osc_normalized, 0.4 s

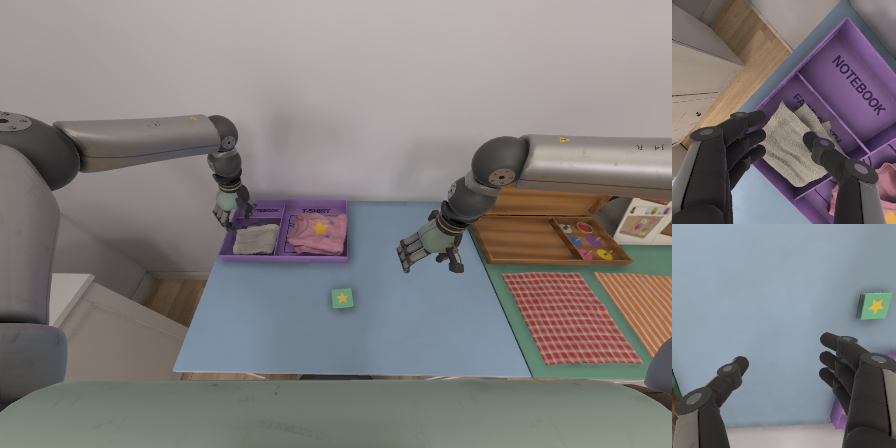R 422 -229 929, 0 8 -100, -12 99 8, 82, tips 0 -51 145, 23 49 147, 0 49 147, -23 49 147. L 602 323 877, -1 19 -98, 65 -75 -15, 42, tips 0 31 145, 23 -28 146, 0 -28 146, -23 -28 146. Base. Head 0 52. Camera 131 0 1451, 62 0 -79, 0 -100 0

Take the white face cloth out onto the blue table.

[0.000, 0.002, 0.000, 0.000, 0.000, 0.000, -0.29, 0.000, 0.000, 0.000, 0.000, 0.000, 0.000, 0.000, 0.000, 0.000, 0.000, 0.000, 0.000, -0.081, 0.028, -0.004, -0.112, -0.045, 0.388, 0.31, 0.000, 0.000, 0.000, 0.000, 0.006, -0.003, 0.000, 0.000, 0.000, 0.000, 0.000, 0.000, 0.000, 0.000, 0.000, 0.000, 0.000]
